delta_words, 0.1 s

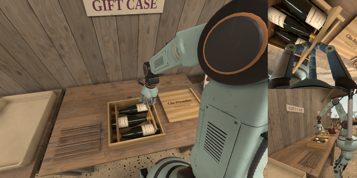R 88 547 367, 0 100 -6, 98 1 19, 2, tips 0 -14 146, 5 4 145, -5 4 145. Base. Camera 1563, 0 75 66, 100 0 0

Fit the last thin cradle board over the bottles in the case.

R right 18 down 20 away 3 tipright 1 open 22t500524485i474484477m527482475 B500500500
